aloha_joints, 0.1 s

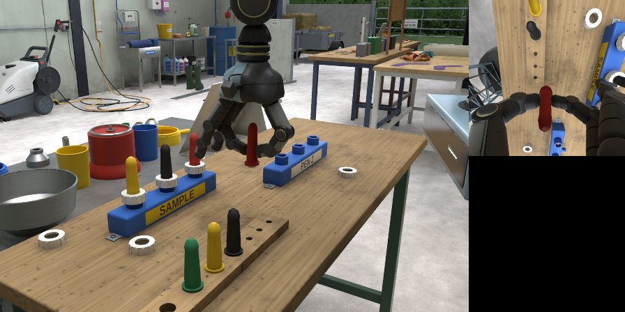R joints 7 18 11 136 -7 26 28, 499 23 156, 1 1 -100, 95 -31 0, 15, tips 0 -22 157, 30 98 175, 0 16 160, -30 98 175. Torso joints 565. Base. Camera 349 837 425, 21 -93 -31, -98 -22 0
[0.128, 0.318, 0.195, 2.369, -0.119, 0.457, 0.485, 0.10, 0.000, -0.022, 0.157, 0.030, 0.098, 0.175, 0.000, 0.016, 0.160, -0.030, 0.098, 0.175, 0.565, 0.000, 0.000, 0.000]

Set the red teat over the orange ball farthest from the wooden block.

[0.240, 0.304, 0.179, 2.393, -0.117, 0.449, 0.358, 0.00, 0.000, -0.017, 0.155, 0.030, 0.098, 0.176, 0.000, 0.008, 0.156, -0.030, 0.098, 0.176, 0.565, 0.000, 0.000, 0.000]
